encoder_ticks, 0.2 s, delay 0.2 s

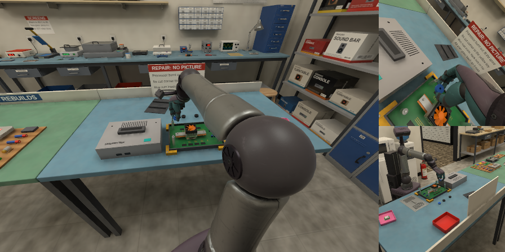R joints 30 6 22 88 7 50 -15, 549 -49 975, 0 0 -100, 100 5 0, 16, tips 14 31 124, 24 63 125, 6 61 125, -10 42 56, -22 42 51. Torso joints 441. Base. Head -24 37. Camera 20 118 1341, 73 -32 -60, -41 -91 0
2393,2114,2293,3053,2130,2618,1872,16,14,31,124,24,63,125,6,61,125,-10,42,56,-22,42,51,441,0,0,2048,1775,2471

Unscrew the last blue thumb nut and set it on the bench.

2261,2329,2230,2815,1909,2639,2153,1,17,50,117,22,53,122,5,52,121,-10,42,56,-21,41,51,441,0,0,2048,1775,2471
